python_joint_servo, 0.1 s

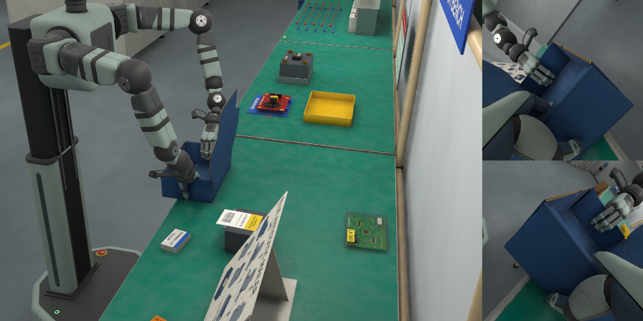R joints 94 16 9 85 -28 -16 -99, 438 -132 14, 2 0 -100, -1 100 0, 3, tips 13 32 103, 18 48 104, 3 49 104, -10 49 101. L joints 92 25 18 90 -26 -16 -103, 428 108 36, 2 -16 -99, -6 98 -16, 17, tips 13 -24 103, 17 -53 106, 3 -54 105, -10 -55 102. Torso joints 837. Base. Camera 933 -1542 940, -20 86 -47, 97 23 2
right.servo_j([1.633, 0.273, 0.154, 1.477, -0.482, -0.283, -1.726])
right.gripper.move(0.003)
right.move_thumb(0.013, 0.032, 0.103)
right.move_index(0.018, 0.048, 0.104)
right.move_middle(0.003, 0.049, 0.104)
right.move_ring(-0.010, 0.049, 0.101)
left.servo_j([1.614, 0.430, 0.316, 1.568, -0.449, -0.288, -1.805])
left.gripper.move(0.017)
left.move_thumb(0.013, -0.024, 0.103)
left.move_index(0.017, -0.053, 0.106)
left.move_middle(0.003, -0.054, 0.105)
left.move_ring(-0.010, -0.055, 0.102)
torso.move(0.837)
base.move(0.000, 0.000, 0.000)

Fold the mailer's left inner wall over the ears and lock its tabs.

right.servo_j([1.603, 0.278, 0.156, 1.450, -0.484, -0.291, -1.727])
right.gripper.move(0.000)
right.move_thumb(0.017, 0.060, 0.087)
right.move_index(0.016, 0.030, 0.096)
right.move_middle(0.004, 0.042, 0.100)
right.move_ring(-0.010, 0.047, 0.100)
left.servo_j([1.577, 0.467, 0.323, 1.537, -0.498, -0.322, -1.820])
left.gripper.move(0.000)
left.move_thumb(0.016, -0.045, 0.096)
left.move_index(0.017, -0.032, 0.098)
left.move_middle(0.004, -0.042, 0.100)
left.move_ring(-0.010, -0.051, 0.100)
torso.move(0.836)
